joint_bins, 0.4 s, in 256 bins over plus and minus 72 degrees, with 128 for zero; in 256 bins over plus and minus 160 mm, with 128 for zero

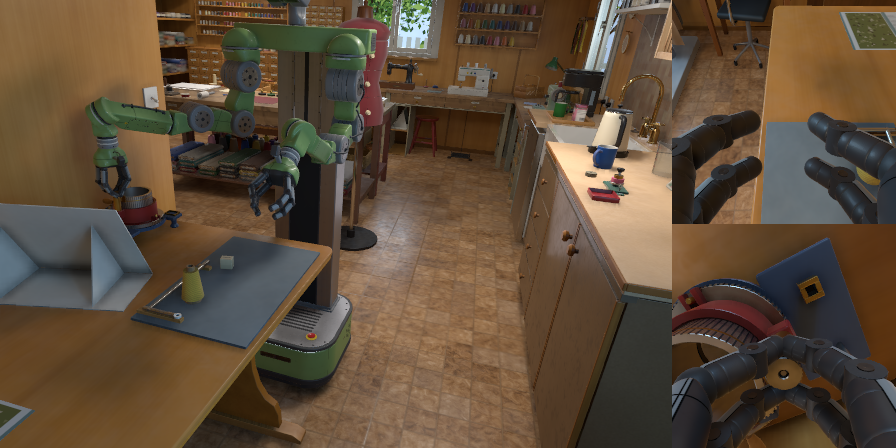R joints 26 8 82 15 49 -133 46, 528 -415 175, -1 0 -100, 92 -39 -1, 0, tips 19 -6 146, 18 5 147, -18 6 146, -18 -5 147. L joints 0 -22 86 53 20 -72 110, 682 194 277, 82 0 -57, 0 -100 0, 32, tips 18 23 147, 18 -24 147, -18 -24 146, -18 24 147. Torso joints 689. Base. Camera 1635 678 706, -87 -27 -40, -32 95 5

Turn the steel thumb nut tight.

128 131 136 110 122 138 201 0 128 128 128 128 128 128 128 128 128 128 128 128 128 128 128 128 128 128 128 65 128 128 128 128 128 128 128 128 128 128 128 128 128 128 128 128
